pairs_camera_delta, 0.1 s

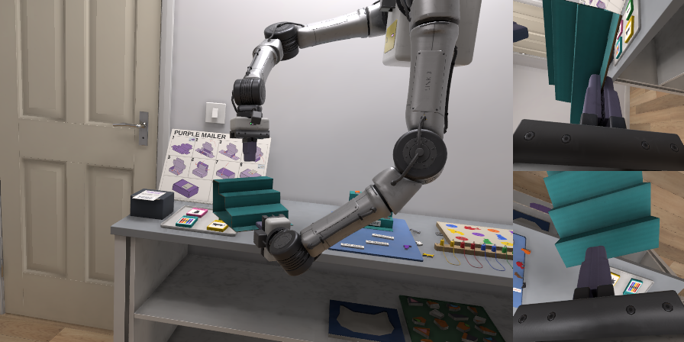R -18 -37 1234, 0 100 0, -93 0 -36, 0. L 20 139 1145, -32 -21 92, -3 98 21, 1. Base. Camera 1250, 7 -98 -19

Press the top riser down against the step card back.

R: position x=+0 y=+0 z=+0 rotation rx=+0.0 ry=-0.2 rz=+0.0 grip=+1 | L: position x=+0 y=+0 z=-2 rotation rx=-0.6 ry=-0.9 rz=+1.9 grip=-1 | base forward=+0 left=+0 turn_left=+0.0
